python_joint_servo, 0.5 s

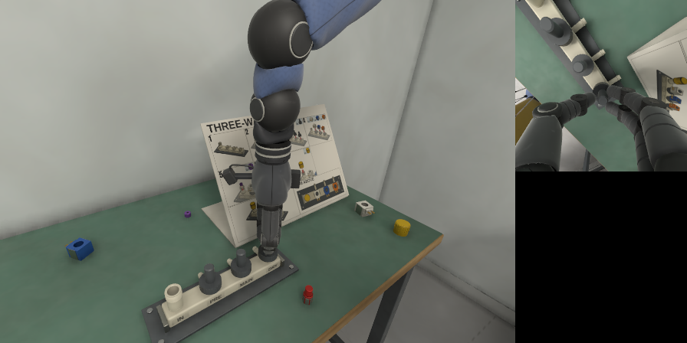R joints 110 31 -129 116 -58 3 -141, 667 -165 85, 0 -1 -100, 65 -76 1, 17, tips 0 -21 176, 15 19 178, -15 19 178. Torso joints 786. Base. Camera 412 152 439, 60 -66 -45, -73 -68 2
arm.servo_j([1.912, 0.543, -2.255, 2.025, -1.010, 0.045, -2.456])
arm.gripper.move(0.017)
arm.move_thumb(0.000, -0.021, 0.176)
arm.move_index(0.015, 0.019, 0.178)
arm.move_middle(-0.015, 0.019, 0.178)
torso.move(0.786)
base.move(0.000, 0.000, 0.000)

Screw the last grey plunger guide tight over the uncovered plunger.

arm.servo_j([1.938, 0.531, -2.295, 2.030, -0.969, 0.054, -2.822])
arm.move_index(0.015, 0.018, 0.178)
